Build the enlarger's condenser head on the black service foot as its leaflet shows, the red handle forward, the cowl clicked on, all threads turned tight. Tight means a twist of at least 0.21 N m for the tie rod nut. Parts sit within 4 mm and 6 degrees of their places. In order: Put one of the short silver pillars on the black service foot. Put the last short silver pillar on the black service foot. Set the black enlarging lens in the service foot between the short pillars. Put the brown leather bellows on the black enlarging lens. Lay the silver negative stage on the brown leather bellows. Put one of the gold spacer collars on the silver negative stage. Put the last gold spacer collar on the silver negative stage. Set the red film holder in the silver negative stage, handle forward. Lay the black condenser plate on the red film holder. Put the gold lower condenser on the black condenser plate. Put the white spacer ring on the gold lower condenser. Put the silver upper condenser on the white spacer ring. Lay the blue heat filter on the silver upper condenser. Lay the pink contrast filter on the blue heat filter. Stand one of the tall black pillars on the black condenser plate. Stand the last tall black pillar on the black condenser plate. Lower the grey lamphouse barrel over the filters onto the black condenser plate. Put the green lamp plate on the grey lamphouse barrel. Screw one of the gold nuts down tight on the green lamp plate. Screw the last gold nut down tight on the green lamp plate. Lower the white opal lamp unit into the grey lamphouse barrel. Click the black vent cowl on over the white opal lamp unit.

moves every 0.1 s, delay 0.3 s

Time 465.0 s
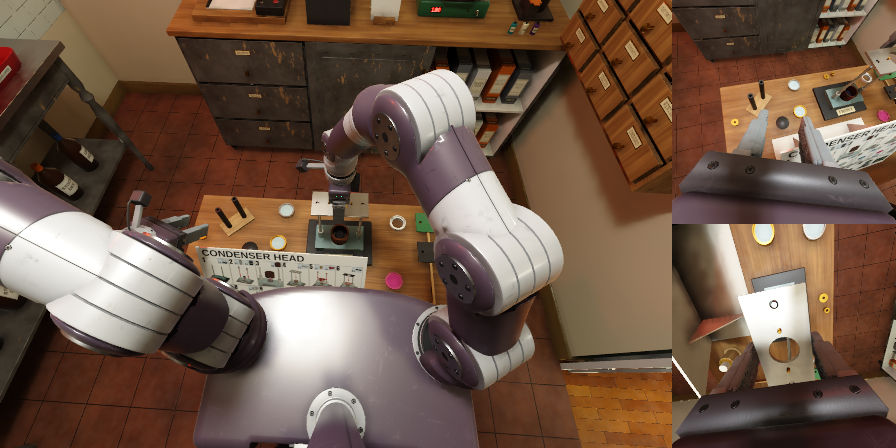C562 R501667352500600500504500600071e522556313 L417653330530572563590500457044e420546284 E503563

hold
R501499498
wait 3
R501512499
R501526499499500500500
R501534499498500500500
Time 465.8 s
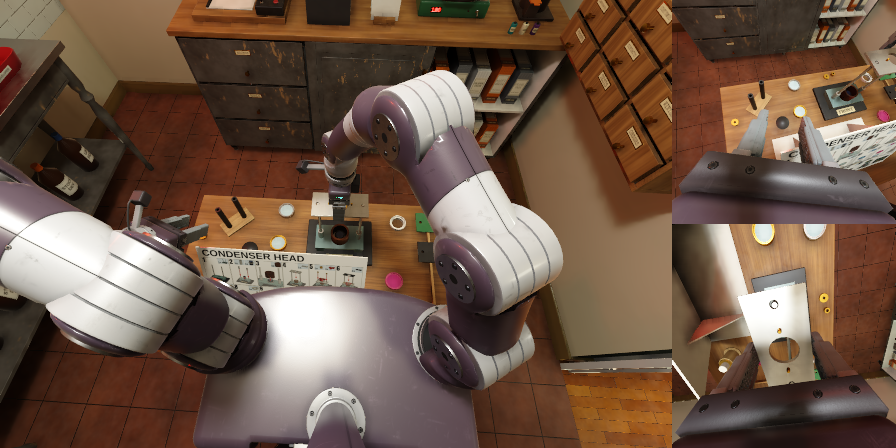C562 R501667351499600500504500600071e522556313 L417653330530572563590500457044e420546284 E503563

R501537499498500500500
R501538499498500501500
R501538500498500501500
R501538500
R500537499500500500500
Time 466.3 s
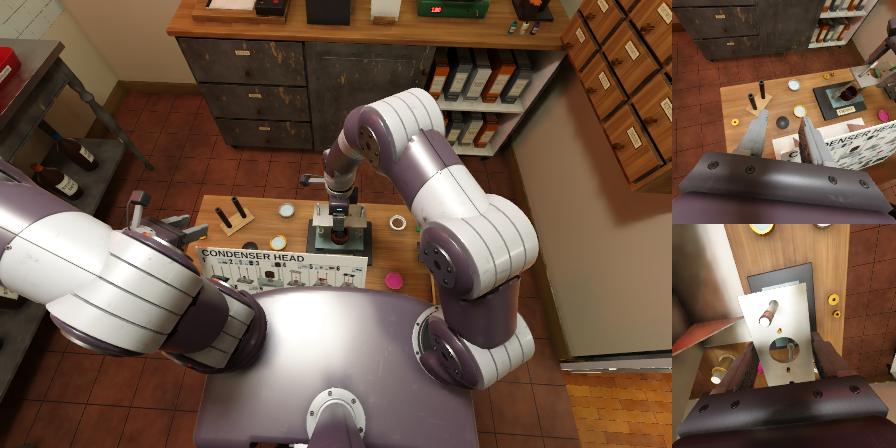C562 R501684351500600497504503600071e519566319 L417653330530572563590500457044e420546284 E503563

R501531499
R501522500500500501500
R501514499
R501508499
R501503499
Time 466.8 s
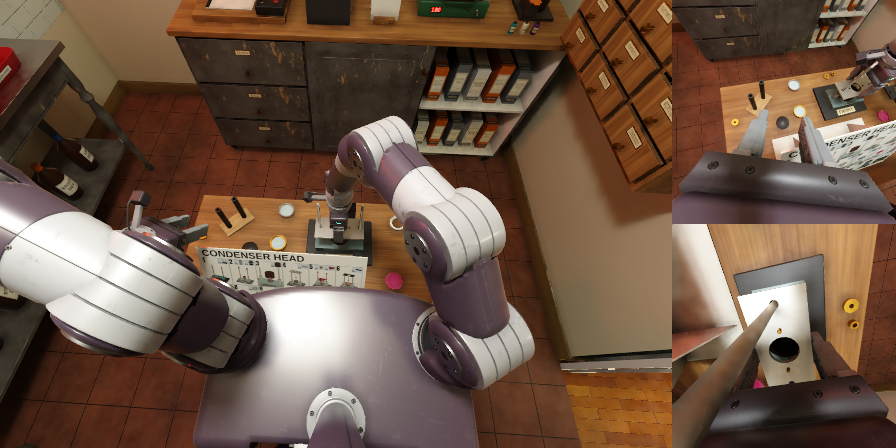C562 R501703351500600494504506600071e516583326 L417653330530572563590500457044e420546284 E503563

hold
hold
R500499499500500500512
hold
R501499499
hold
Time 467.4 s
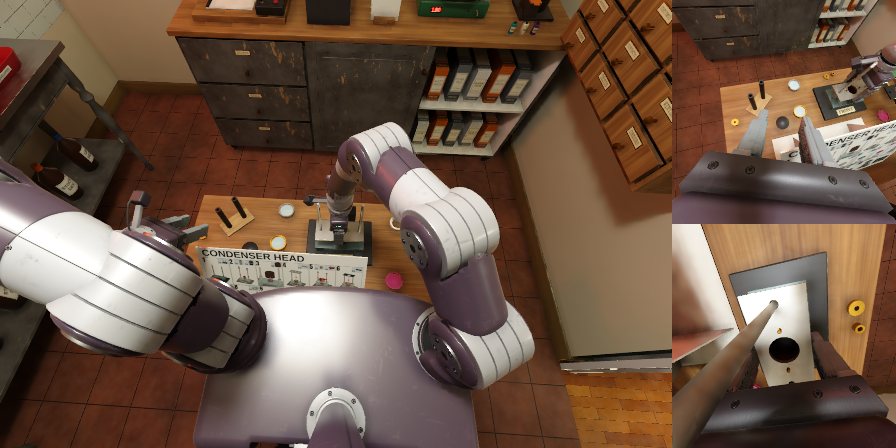C562 R501707351499600494504506600071e516587328 L417653330530572563590500457044e420545284 E503563

hold
hold
R502493502
R502486504
R504485507
R505488509
